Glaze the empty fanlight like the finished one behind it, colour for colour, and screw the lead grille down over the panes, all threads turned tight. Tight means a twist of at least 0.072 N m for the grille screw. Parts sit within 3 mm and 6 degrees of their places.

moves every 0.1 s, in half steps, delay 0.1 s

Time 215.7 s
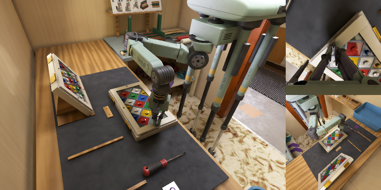C538 R518641375500600499408500539007e487579460

R505500496500618500500e505478493
R505500496500618500500
R503500495501618498500
R501500496501616498500
R499500494501620498500
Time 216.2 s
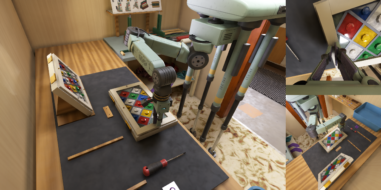C538 R519641374500600500491500600007e489572459

R499500494500614500500e507474493
R498500496500604500500
R498500496500586500510
R498500499500556500508
R498500499500530500500
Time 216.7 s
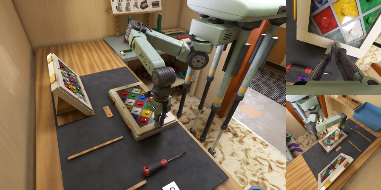C538 R519641373500600500576501565013e491564457

hold
hold
R500500500500500500500
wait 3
R502500501500472500500
R503500502501442498500
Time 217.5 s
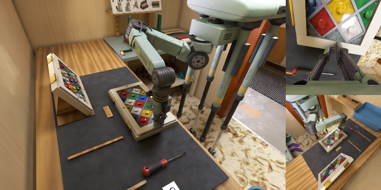C538 R519641372500600500578500563015e491563457

R505500503501414498500
R504500505500396500500
R503500507498386499500
R500500507500382500500e489538509
R498500506500380500500
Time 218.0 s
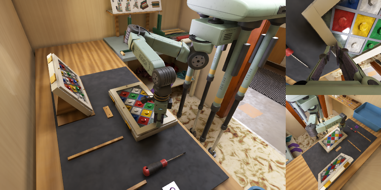C538 R520641374501600500501500600015e489569458

R497500505499382502500
R497500505500384500500
R497500505500380500500
R493500503498382499500
R493502503498380499500
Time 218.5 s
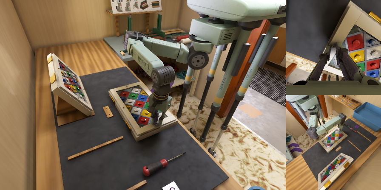C538 R519641375500600500411500546015e488577460

R494502501500382500500
R494500498499382502500
R494500498499382502500e497526498
R495500497500380500500
R496500495500380500500
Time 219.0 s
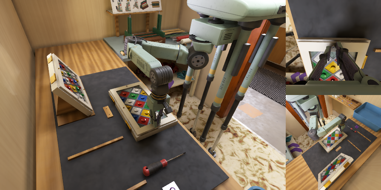C538 R517641375500600500418500443015e487584460

R496500495500380500500
R496500495500382500500
R499500494500382500500
R500500493500382500500
R502500494500382500500e498522489
